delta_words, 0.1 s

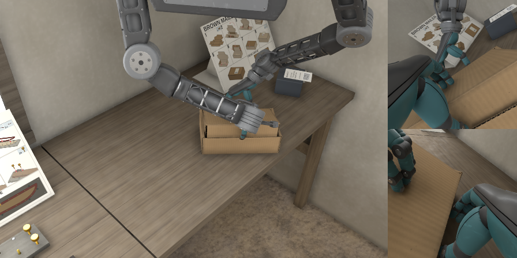R 180 912 1181, 2 95 -32, -100 3 3, 52, tips 15 13 124, 21 80 125, 4 80 125, -12 81 122. L 177 862 1046, -3 95 31, 5 31 -95, 75, tips 15 -2 124, 21 -92 125, 4 -93 125, -12 -88 122. Base. Camera 966, 1 65 76, 100 -1 0

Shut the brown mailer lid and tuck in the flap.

R right 0 tipaway 0 open 1t501500500i500500500m500500500r500500500 L near 6 tipnear 7 open 6t500503500i500496500m500496500r500495500 B500500500
